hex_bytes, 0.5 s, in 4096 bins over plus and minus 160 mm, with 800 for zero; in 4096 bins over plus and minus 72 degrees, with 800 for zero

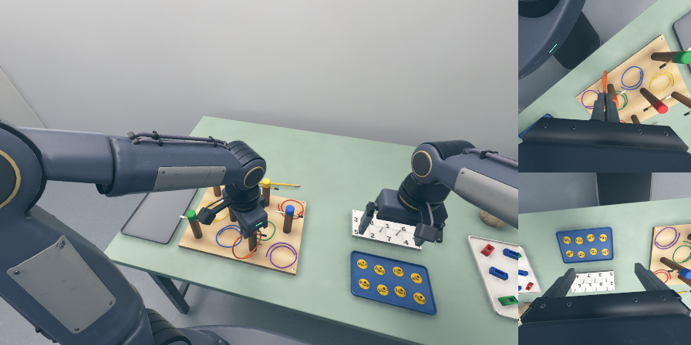R 295 496 286, 0 100 0, -97 0 24, 110. L -32 527 311, 0 100 0, -56 0 83, 2. Base. Head 14 46. Camera 1505, 0 72 69, 100 0 0

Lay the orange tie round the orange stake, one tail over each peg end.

8008008008008008000006409D98EC800800800FF8800800800800800
